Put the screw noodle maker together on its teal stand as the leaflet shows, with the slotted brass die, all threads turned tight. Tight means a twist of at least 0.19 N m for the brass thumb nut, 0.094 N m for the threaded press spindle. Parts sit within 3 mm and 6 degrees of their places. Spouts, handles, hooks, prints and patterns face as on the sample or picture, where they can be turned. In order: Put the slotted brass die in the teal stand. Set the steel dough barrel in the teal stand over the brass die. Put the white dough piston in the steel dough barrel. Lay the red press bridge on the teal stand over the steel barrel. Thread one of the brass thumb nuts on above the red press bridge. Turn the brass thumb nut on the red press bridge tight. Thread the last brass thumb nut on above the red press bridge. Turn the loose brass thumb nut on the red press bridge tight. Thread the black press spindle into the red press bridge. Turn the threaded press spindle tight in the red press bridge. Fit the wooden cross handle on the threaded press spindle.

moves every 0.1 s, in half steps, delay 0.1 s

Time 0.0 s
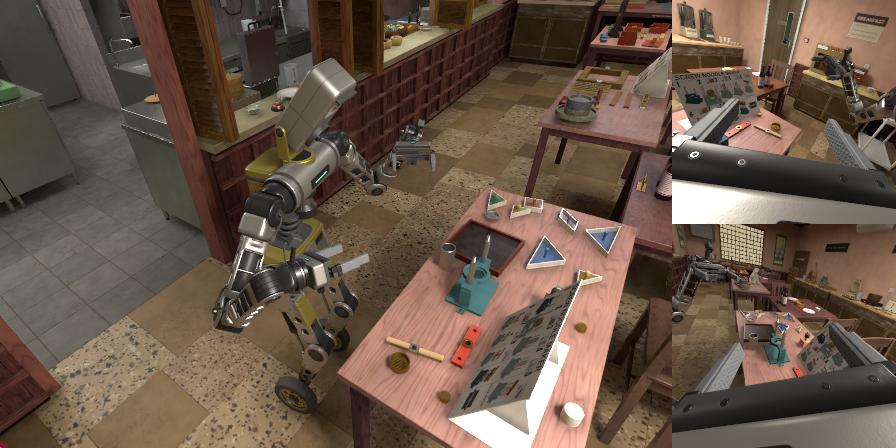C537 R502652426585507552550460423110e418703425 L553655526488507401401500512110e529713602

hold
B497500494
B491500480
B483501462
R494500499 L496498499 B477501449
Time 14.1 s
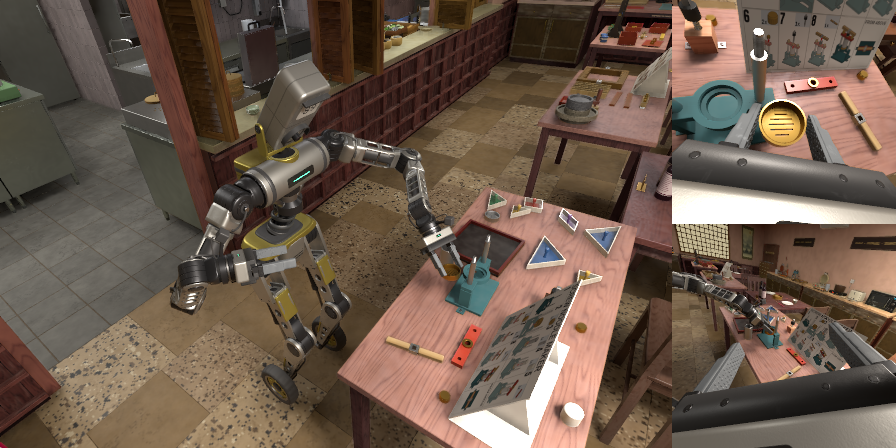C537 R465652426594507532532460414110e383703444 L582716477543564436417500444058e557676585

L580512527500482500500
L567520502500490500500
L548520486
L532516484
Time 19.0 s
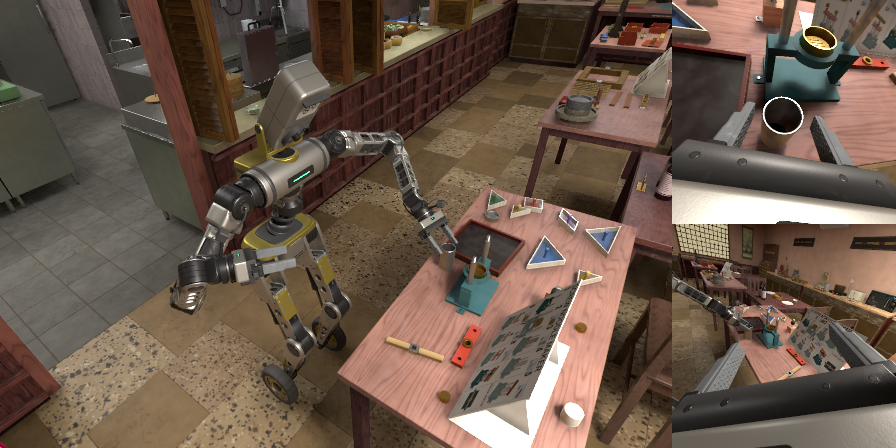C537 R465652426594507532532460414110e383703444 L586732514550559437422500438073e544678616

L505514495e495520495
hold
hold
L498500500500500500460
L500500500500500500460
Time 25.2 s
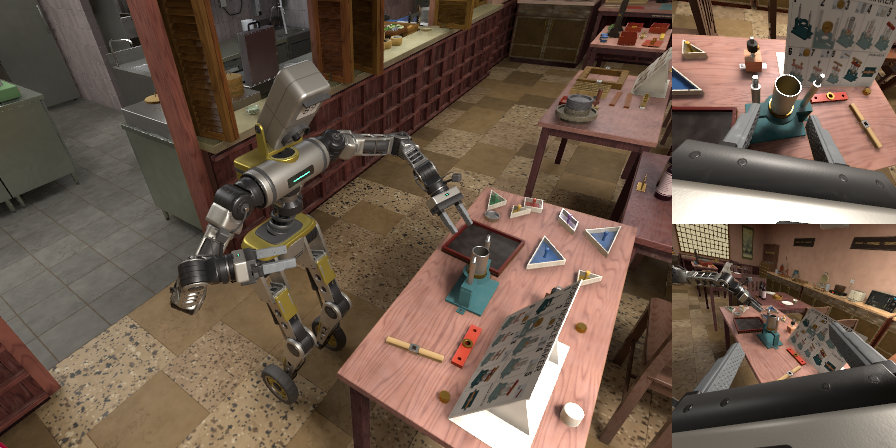C537 R465652426594507532532460414110e383703444 L587695503545560434418500443060e551670610

L459480577503496503500
L462484570
L467486558502498500500
L476488546
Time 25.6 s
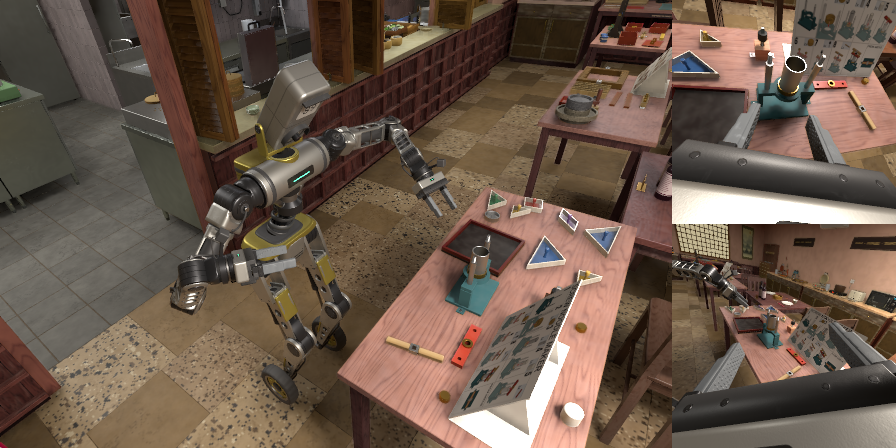C537 R465652426594507532532460414110e383703444 L579691518547561436419500442060e542660625

L482492535
L489496520
hold
hold
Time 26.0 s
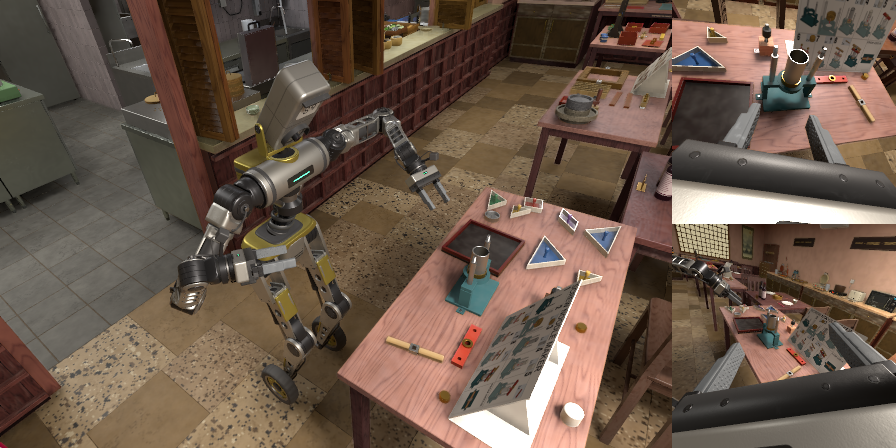C537 R465652426594507532532460414110e383703444 L576689523547561436419500441060e538656629

hold
hold
B500500504
B500500510
B500500518
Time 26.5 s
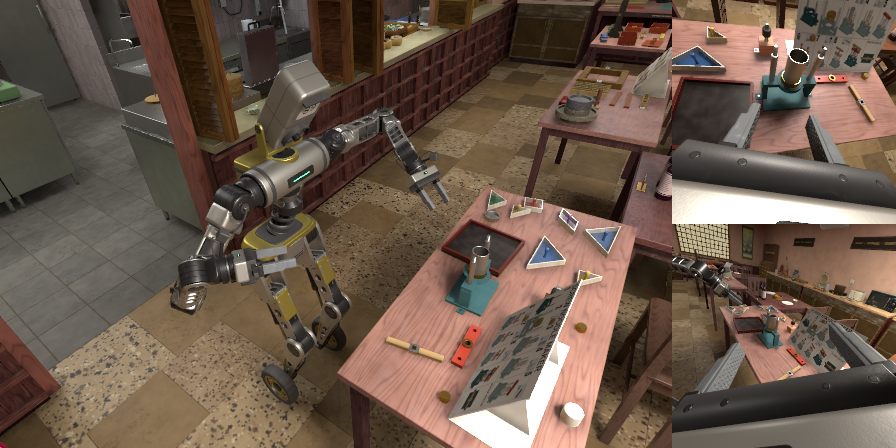C537 R466652426594507533533460414110e384703443 L577690524547561437419500441060e537656630

B500500526
R502500500 B500500533
L502500502 B500500539
B500500545
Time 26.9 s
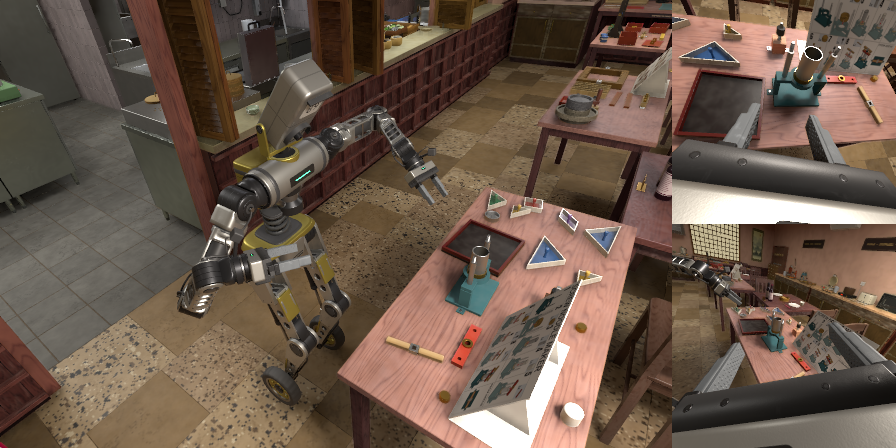C537 R476652428591507541540460417110e394703438 L578689535552561441425500434060e528656639

B500500552
B500500558
B500500563
B500500567
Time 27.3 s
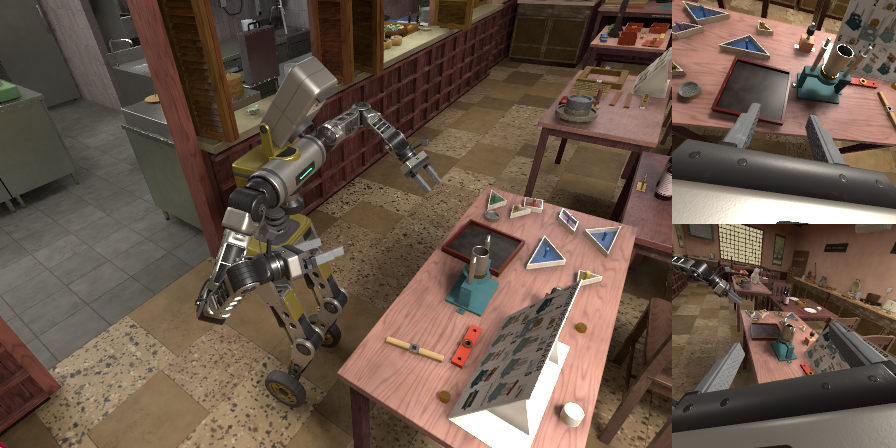C537 R494652435583507555553460425110e412703431 L577689558561561450437500423060e509656653

L500500502 B500500571
R502500500 B500500575
B500500578
B500500580
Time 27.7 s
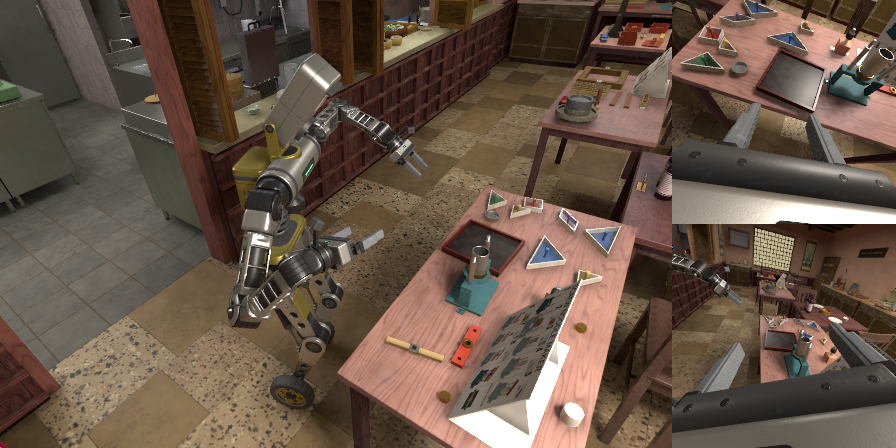C537 R518652452567507574570460441110e438703427 L568689592572561467458500409060e482655665

L500500500500498502500 B500500582
B500500583
L500500500500500500500 B500500583
B500500582
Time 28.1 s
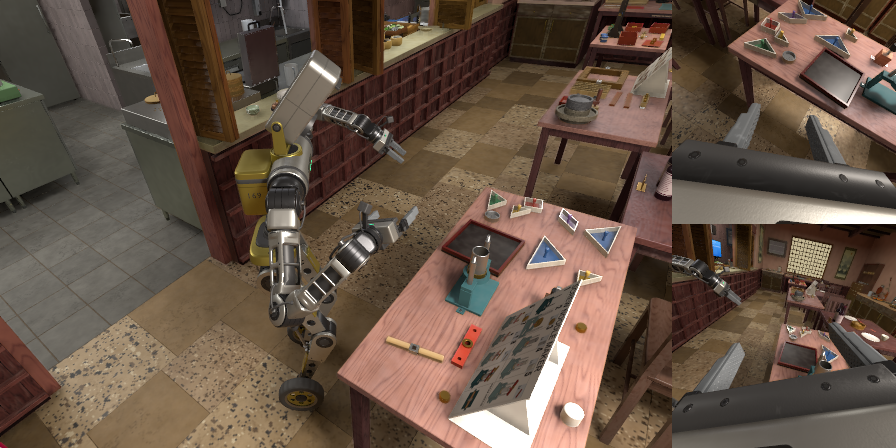C537 R536652471549507587581460458110e466703430 L553690618577562484480500402060e449655671

B500500581
B500500580
B500500577
B500500574
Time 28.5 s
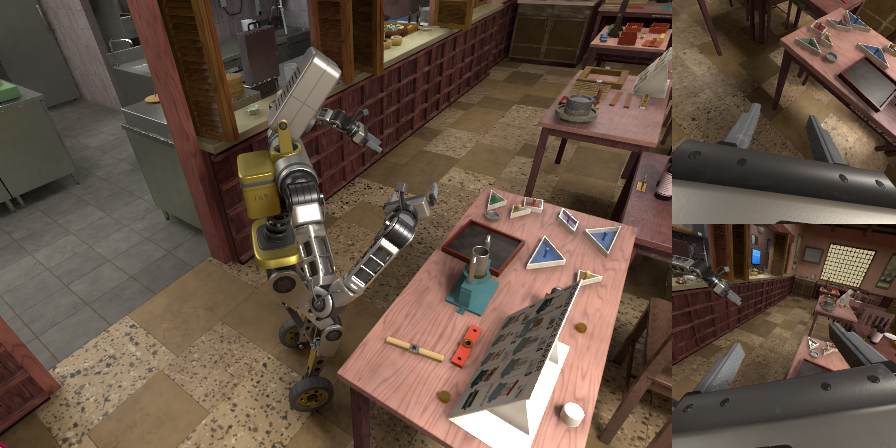C537 R550652496526507596589460479110e493703439 L531690643579562503504500400060e417655669

B500500570
B500500566
B500500561
B500500556
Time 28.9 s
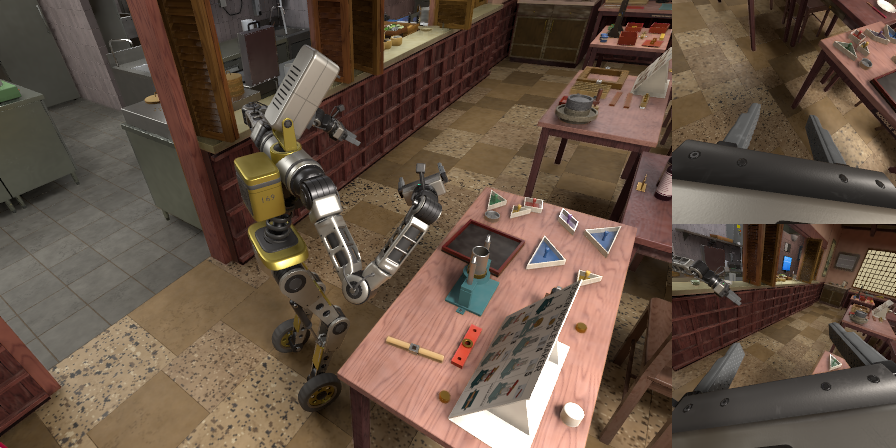C537 R557652520505507600592460498110e512703451 L507690659576562520525500403060e391655661

R498500498 L502500498 B500500550
B500500544
B500500537
B500500530
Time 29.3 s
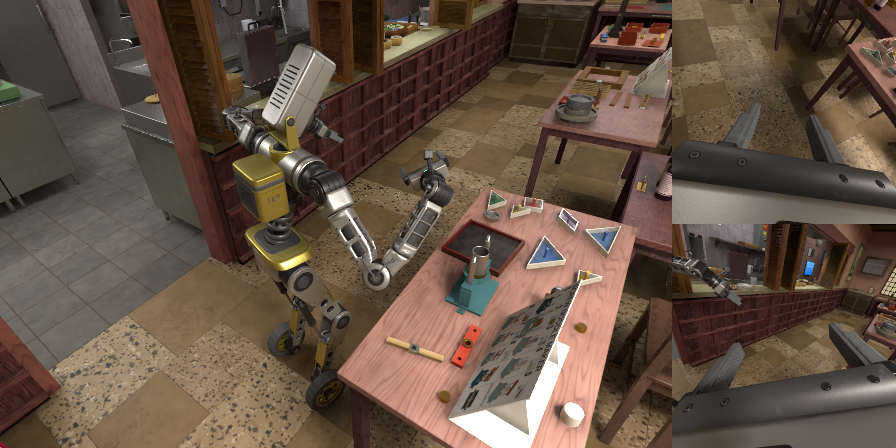C537 R558652537490507599591460512110e523703462 L489690667572562531539500408060e376656653

B500500523
B500500515
R500500498 L502500498 B500500508
B499500503
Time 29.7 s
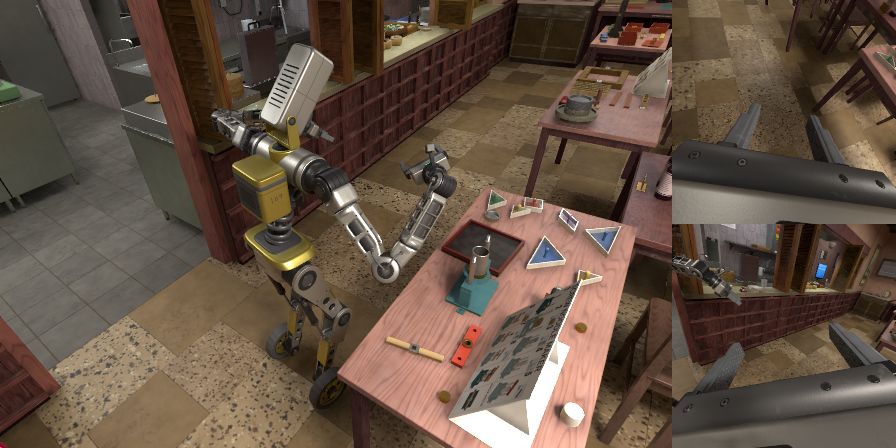C537 R558652544484507598590460517110e527703466 L481690670570562535545500411060e370656650

B496500504
B491500507
B487500512
L498498500 B482500516
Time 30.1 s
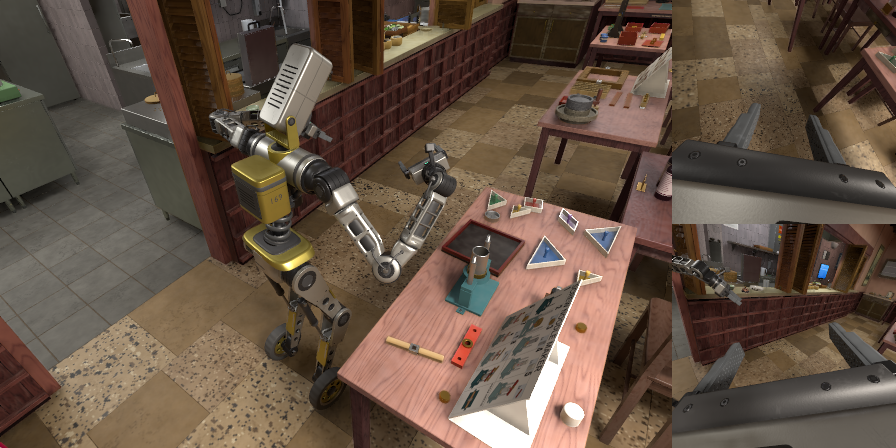C537 R557652544482507598590460519110e526703466 L477690669570562536546500411060e365656646

B478499521
B473499525
B469499528
L498500500 B465499531
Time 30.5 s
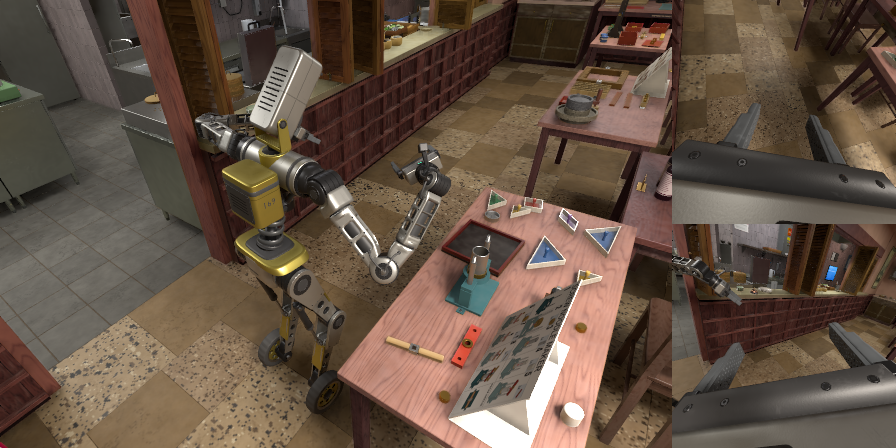C537 R549652545476507597588460525110e523703464 L461690664567562541552500415060e350656632

B461499535
R500500500 B457499539
L498500500 B454498543
B451498546
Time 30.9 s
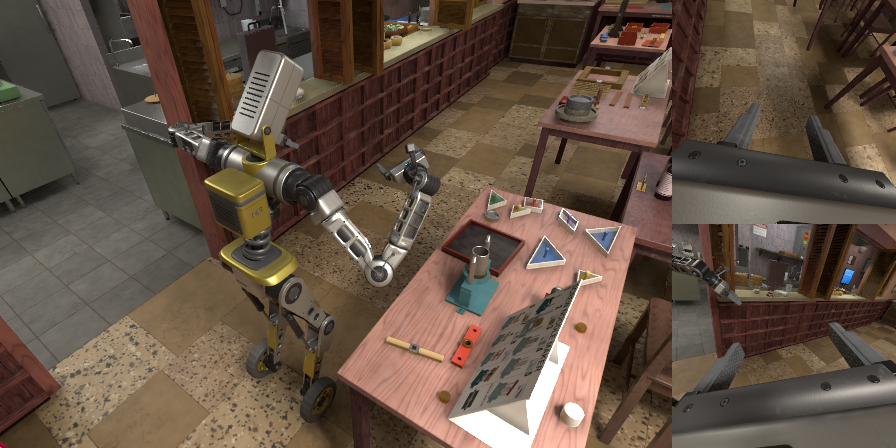C537 R535652544465507593585460535110e519703461 L434690653562562548561500421060e326656607

B447498548
B444497551
B441497554
R500500500 B438497556
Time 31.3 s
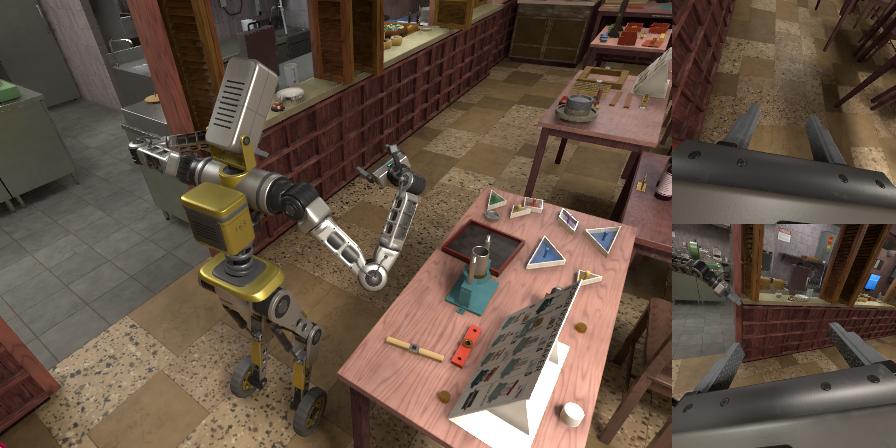C537 R516652541451507587579460547110e513703456 L400690633554562557573500431060e300656571

B436497558
B434496561
B432496563
B430496564
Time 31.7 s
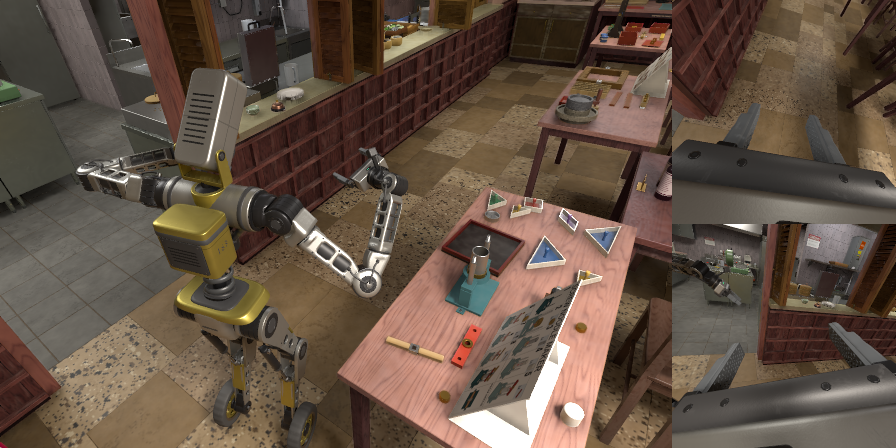C537 R495652534436507577569460561110e507703450 L365690603543562566584500445060e277656523

B428496565
B427495566
B427495567
B426495567
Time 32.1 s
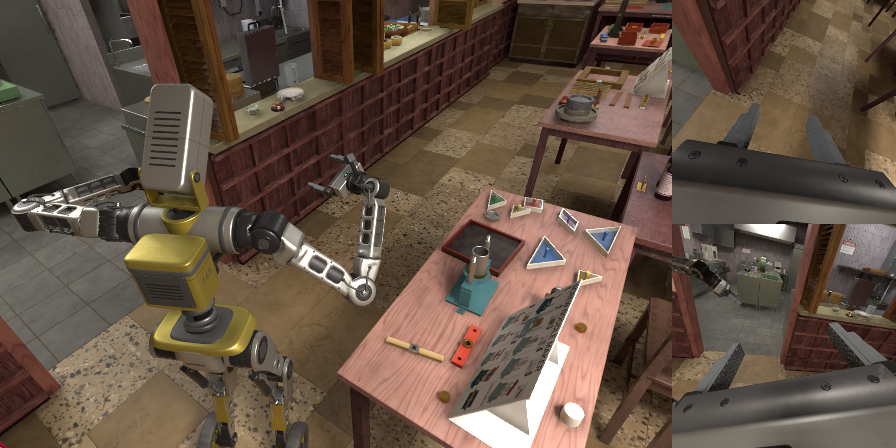C537 R474652521422507563555460573110e503703441 L332690563529562573593500463060e262656466

L500500500 B426496568
B426496568
B426495568
B426495567
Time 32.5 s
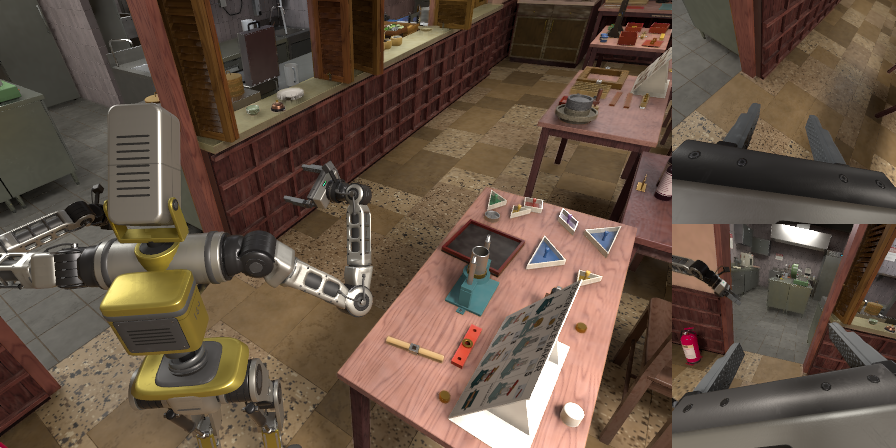C537 R455652504411507545539460583110e500703432 L307690516513562578599500483060e259656406

B427496567
B428496566
B430496564
B431496562
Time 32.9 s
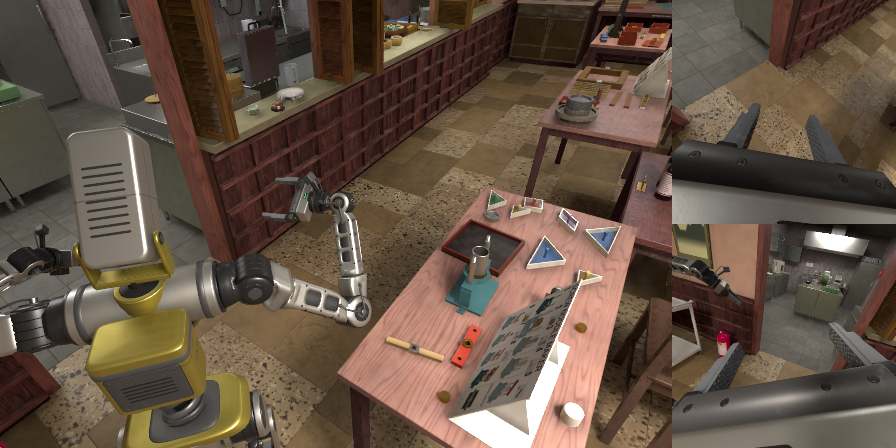C537 R440652484404507526521460589110e499703422 L294690465497562579600500504060e268656349

B433496561
B435496560
B438496558
B440497555
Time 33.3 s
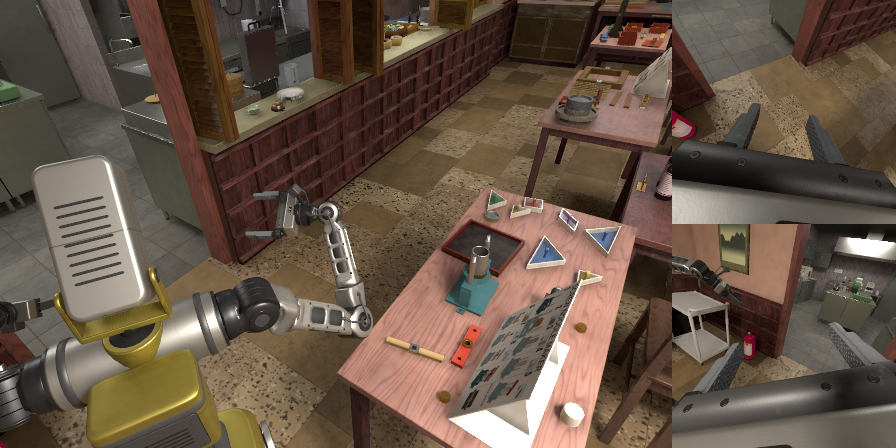C537 R431652463401507508504460592110e500703414 L290690417483562577597500522060e287656299

B443498552
B446498549
B449498546
B452498543
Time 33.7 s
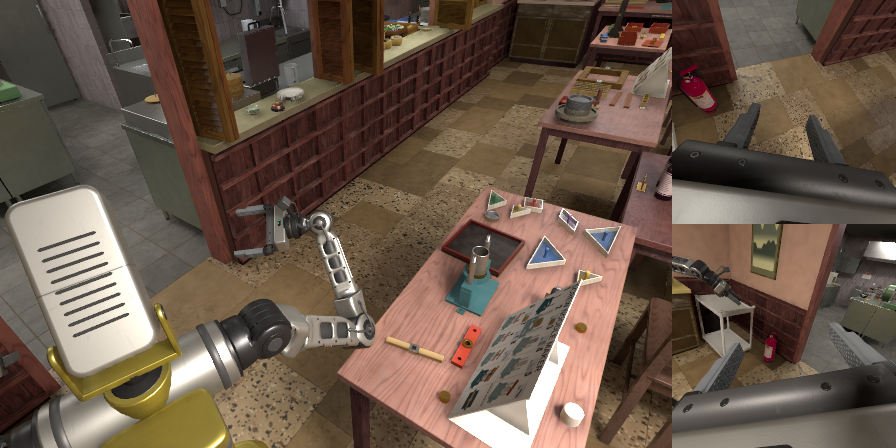C537 R426652442401507490488460591110e502703406 L295690373469562573592500539060e309656261

R502500500 B456498540
L500500502 B460498537
B464499533
B468500529
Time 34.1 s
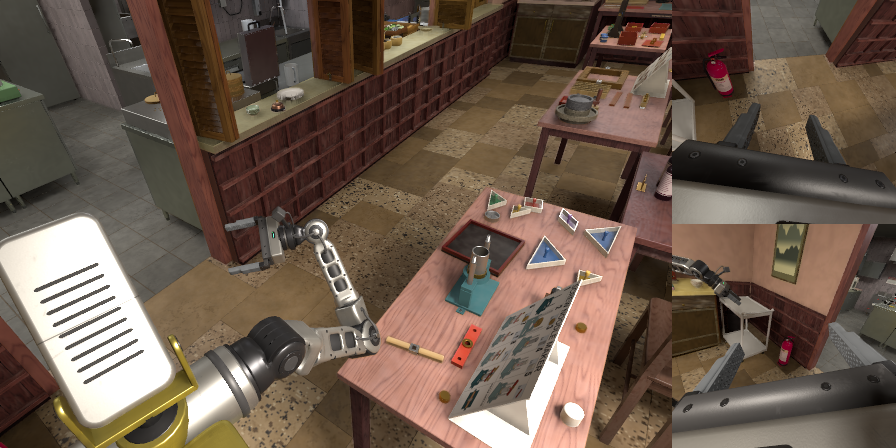C537 R425652430402507480479460589110e504703401 L302689348462562569588500548060e329656235

B472500526
B476499522
B481499518
R502500502 L501500504 B485500513
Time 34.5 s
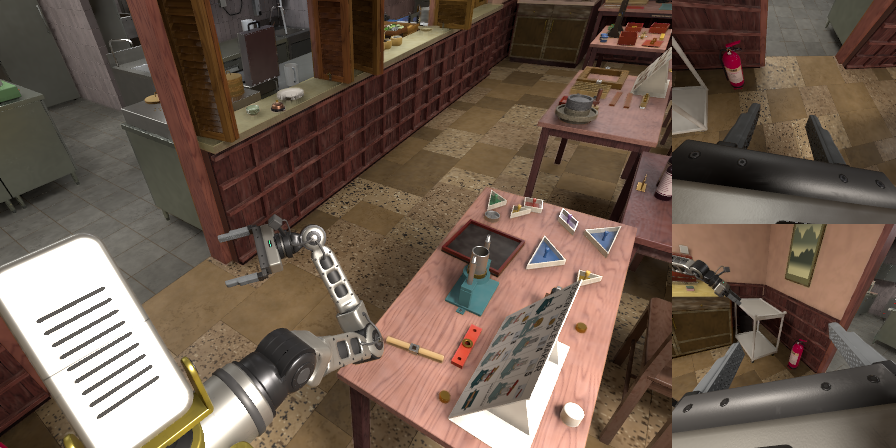C537 R425652421404507473472460587110e506703399 L308689329457562566584500555060e342656220

B490500509
B494500505
hold
hold
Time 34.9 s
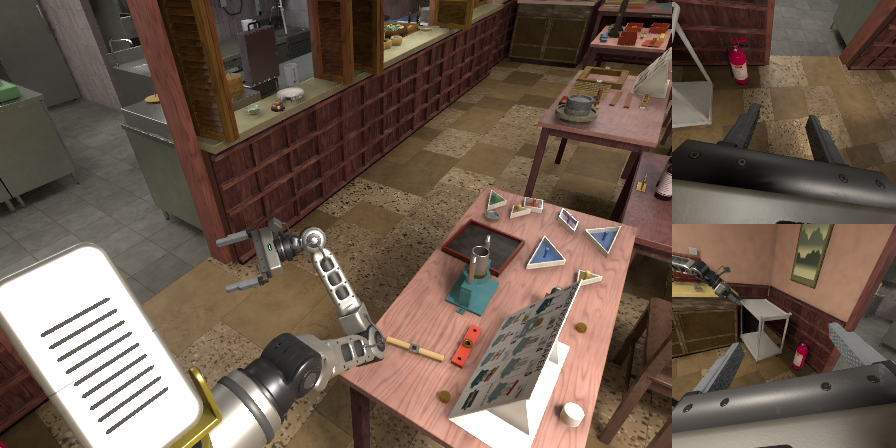C537 R425652418405507471470460587110e506703398 L311689324455562565582500557060e346656217

hold
hold
hold
B500500499
B500500495
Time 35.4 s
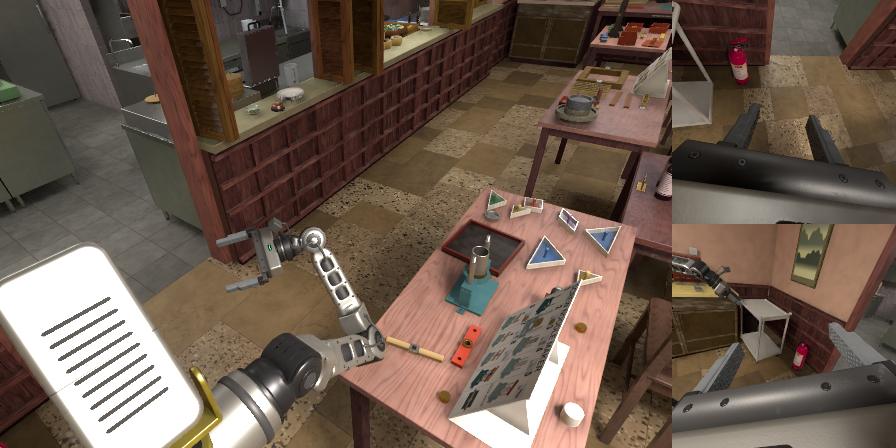C537 R425652418405507471471460587110e506703398 L310689325456562565583500556060e345656217

B501500487
B501500479
L500500502 B502500472
R502500500 B502500465
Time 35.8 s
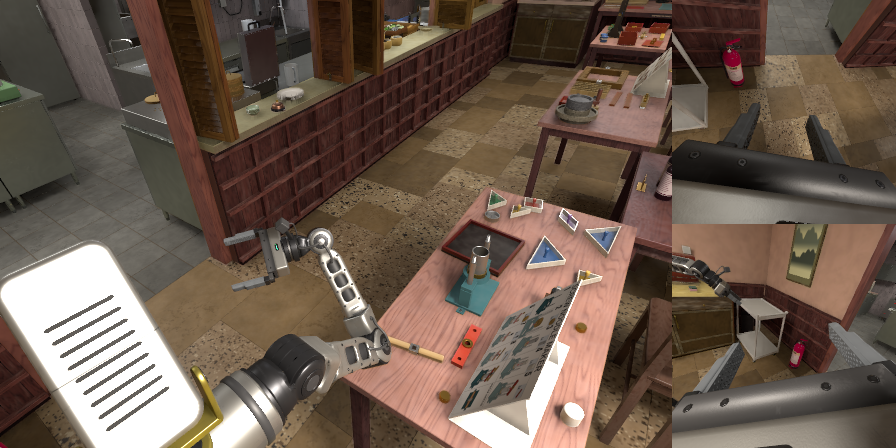C537 R431651419403507476476460588110e511703394 L312689333459562567586500552060e340656224

B503500459
B503500452
B503500446
L502500502 B504500440
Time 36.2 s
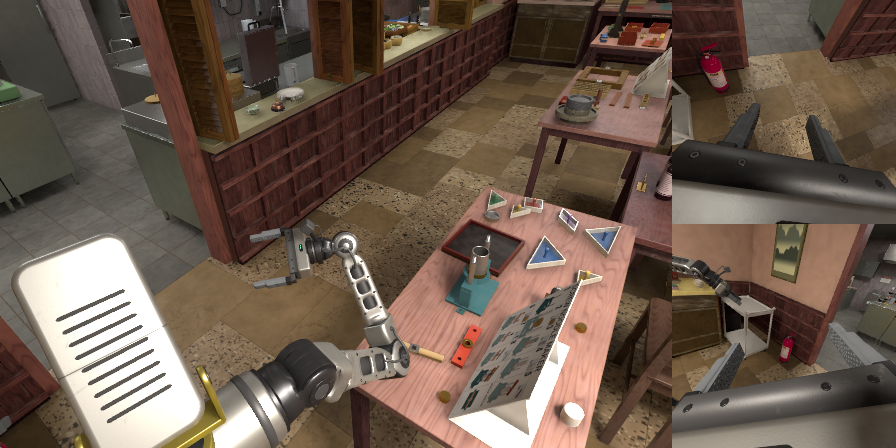C537 R447652421401507491489460591110e523703385 L316689352470562572592500539060e329656240

R502500500 B504500436
B504499431
B505499427
B505500424
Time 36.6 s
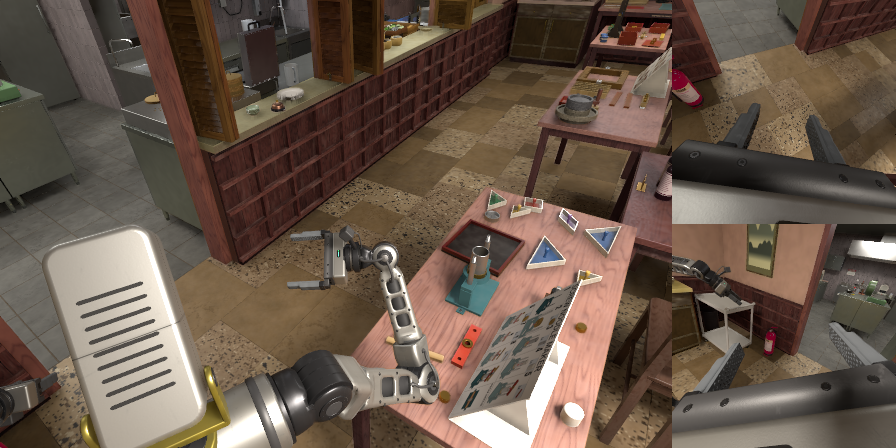C537 R474652419401507514510460591110e537703368 L330689383488562578599500516060e317656268

B505500421
B505500419
B505499418
R500500500 B505499417
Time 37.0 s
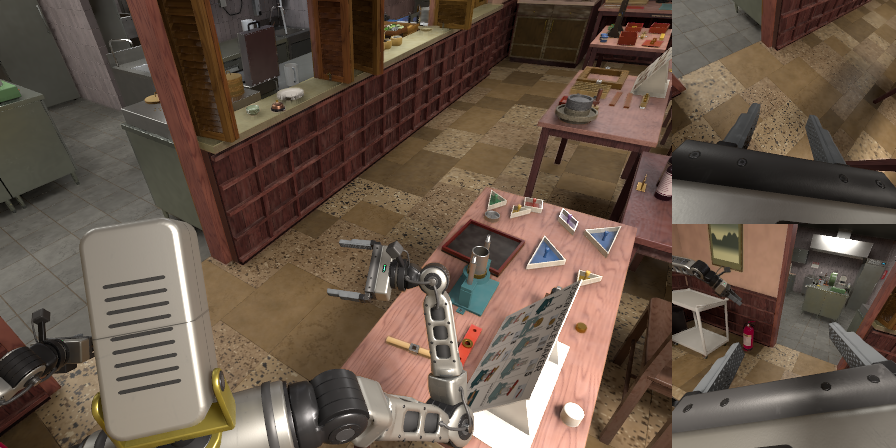C537 R497652411407507535530460587110e548703345 L349689407505562578600500494060e311656302

B505500417
B505500418
B505500420
B505499422
